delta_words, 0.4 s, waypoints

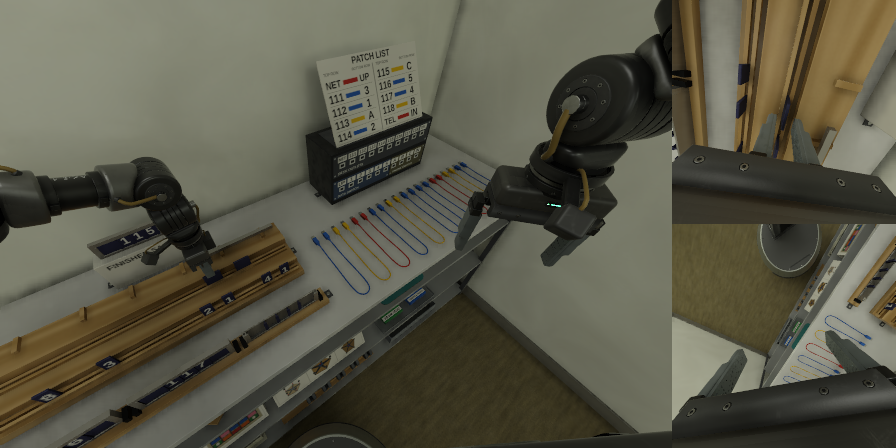R 244 303 235, 0 100 0, -97 0 24, 110. L -342 595 393, 0 100 0, -56 0 83, 22. Camera 708, 0 73 68, 100 0 0

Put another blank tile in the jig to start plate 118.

R left 1 tipaway 0 L left 1 down 20 away 1 ccw 1
